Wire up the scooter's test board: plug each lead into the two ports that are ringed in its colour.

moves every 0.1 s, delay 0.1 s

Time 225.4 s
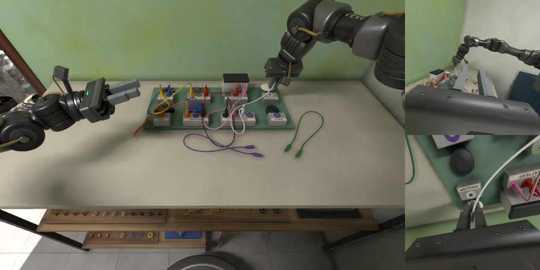C551 R570615408501594534400501500011e590539327 L461573351596479519519500402025e355565289

R500509499
R500508499
R499509499
R500511498
R500515497 L500500500
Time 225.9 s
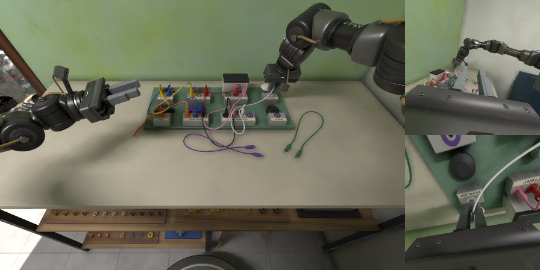C550 R570619407501594534400501501011e591542327 L461573351596479519519500402025e355565289

R499518497
R500516498
R500514499
R500514501
R500514503
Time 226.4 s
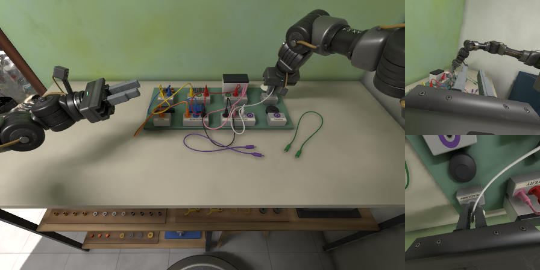C550 R570621408501593537400501501011e593544328 L461573351596479519519500402025e355566290

R500513503
R500513503
hold
R500512503
R500508501
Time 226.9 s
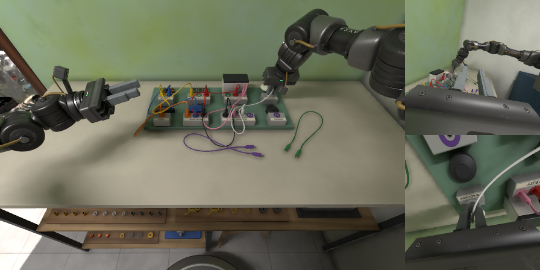C550 R570622408501594535400501501011e591544329 L461573351596479519519501402025e355566290

R500504499
hold
hold
R499504499
hold
